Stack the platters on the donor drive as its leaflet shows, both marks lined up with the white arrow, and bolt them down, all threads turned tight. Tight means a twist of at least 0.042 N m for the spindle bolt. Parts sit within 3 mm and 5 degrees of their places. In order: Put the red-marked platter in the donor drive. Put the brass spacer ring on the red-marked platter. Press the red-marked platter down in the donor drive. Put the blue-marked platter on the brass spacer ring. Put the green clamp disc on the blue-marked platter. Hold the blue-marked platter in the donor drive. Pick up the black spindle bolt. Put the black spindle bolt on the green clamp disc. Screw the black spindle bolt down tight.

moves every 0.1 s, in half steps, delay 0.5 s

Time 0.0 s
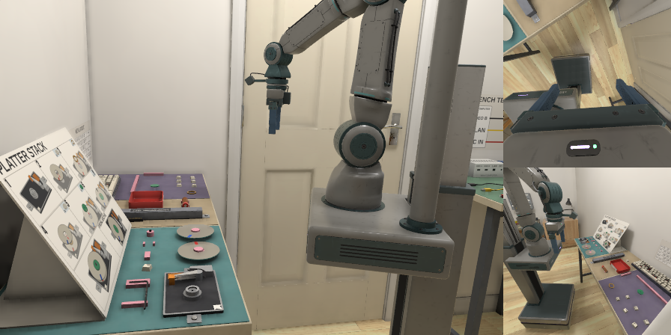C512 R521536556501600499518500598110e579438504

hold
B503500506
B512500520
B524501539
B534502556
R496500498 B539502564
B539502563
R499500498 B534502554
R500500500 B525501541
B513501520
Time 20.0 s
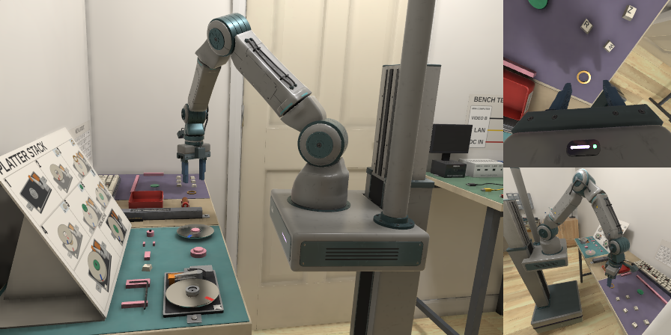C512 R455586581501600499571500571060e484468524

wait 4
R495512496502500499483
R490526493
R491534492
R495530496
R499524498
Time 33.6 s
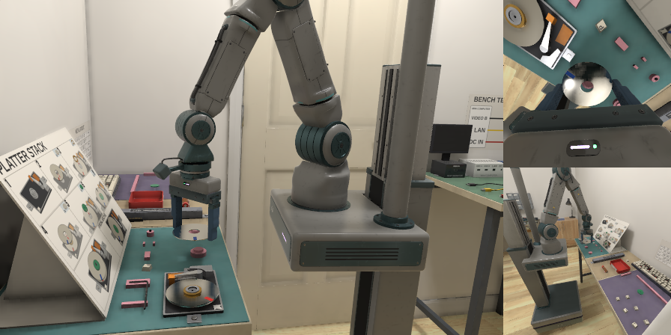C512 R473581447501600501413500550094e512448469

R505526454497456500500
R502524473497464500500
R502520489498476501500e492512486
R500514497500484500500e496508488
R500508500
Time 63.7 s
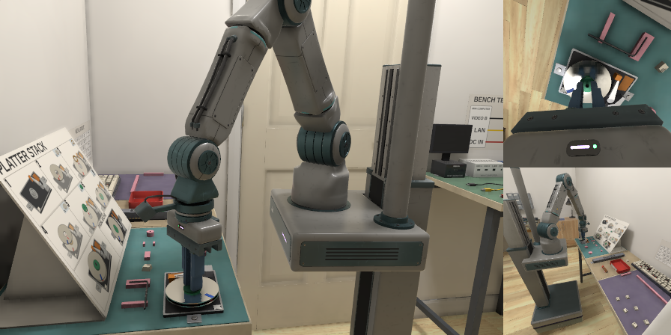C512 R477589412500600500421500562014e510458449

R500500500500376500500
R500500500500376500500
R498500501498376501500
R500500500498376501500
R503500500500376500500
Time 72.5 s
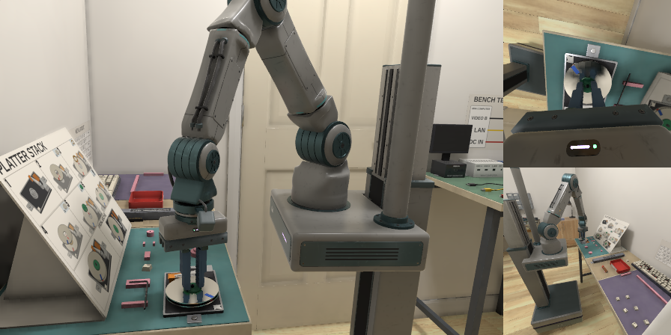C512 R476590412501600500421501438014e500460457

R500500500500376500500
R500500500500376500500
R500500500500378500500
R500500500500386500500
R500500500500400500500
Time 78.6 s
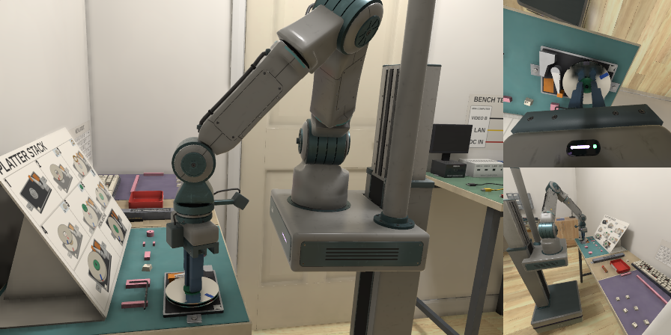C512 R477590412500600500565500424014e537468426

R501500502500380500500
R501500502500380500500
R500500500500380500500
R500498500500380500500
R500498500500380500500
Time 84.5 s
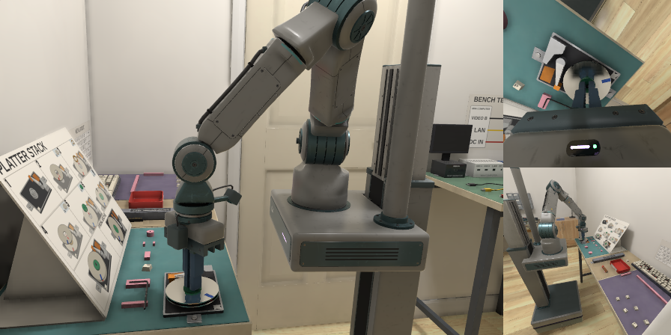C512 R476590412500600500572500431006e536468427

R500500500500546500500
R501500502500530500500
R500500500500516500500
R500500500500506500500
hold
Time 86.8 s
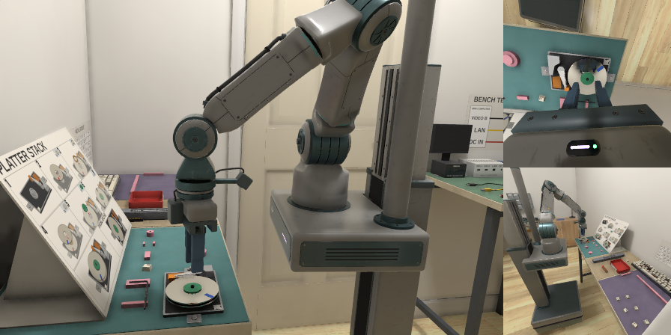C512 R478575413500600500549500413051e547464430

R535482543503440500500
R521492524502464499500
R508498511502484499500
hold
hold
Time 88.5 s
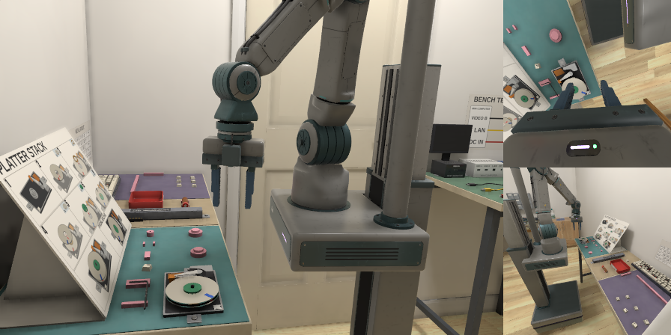C512 R493557431500600501600500490051e549442467

done
